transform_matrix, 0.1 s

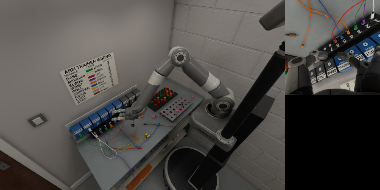R 561 389 202, 55 2 -84, 50 79 35, 26, tips 0 -25 158, 30 124 157, 0 24 160, -30 125 156. Base. Camera -53 759 1084, 56 -49 -67, -68 -74 -2
matrix: -0.671 0.499 0.548 0.561 0.607 0.794 0.021 0.389 -0.425 0.347 -0.836 0.202; gripper: 0.026; thumb: 0.000 -0.025 0.158; index: 0.030 0.124 0.157; middle: 0.000 0.024 0.160; ring: -0.030 0.125 0.156
base: 0.000 0.000 0.000

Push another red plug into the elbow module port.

matrix: -0.576 0.623 0.530 0.538 0.690 0.718 -0.095 0.394 -0.439 0.311 -0.843 0.218; index: 0.030 0.124 0.158; ring: -0.030 0.125 0.157
